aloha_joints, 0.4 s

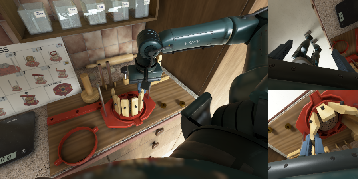R joints 120 73 -122 132 -94 81 86, 358 -295 1054, 14 -6 -99, 47 88 1, 10. L joints 134 71 -94 127 -55 111 -78, 282 281 1244, 0 0 -100, 65 -76 0, 110. Torso joints 480. Base. Head -38 45. Camera 93 -50 1411, 56 -44 -70, -61 -79 0
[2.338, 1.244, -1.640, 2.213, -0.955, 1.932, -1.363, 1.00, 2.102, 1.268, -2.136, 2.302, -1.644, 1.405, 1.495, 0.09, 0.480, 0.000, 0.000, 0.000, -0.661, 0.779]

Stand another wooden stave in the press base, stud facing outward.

[2.338, 1.244, -1.640, 2.212, -0.954, 1.933, -1.362, 1.00, 2.099, 1.269, -2.138, 2.305, -1.649, 1.402, 1.498, 0.24, 0.479, 0.000, 0.000, 0.000, -0.660, 0.778]
